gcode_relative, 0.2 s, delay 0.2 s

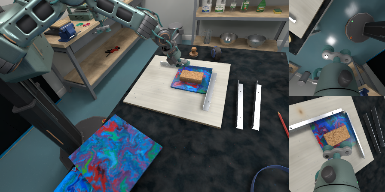R 750 -344 1028, 50 -8 -86, 50 -78 37, 40. L 456 -25 1159, 0 -8 -100, -95 30 -3, 40. Camera 427 -884 1472, 14 69 -71, 93 -34 -15

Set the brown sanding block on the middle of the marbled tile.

T1 G91 G1 X-8.7 Y1.1 Z7.7 A-0.1 B-2.4 C0.0 S40.0
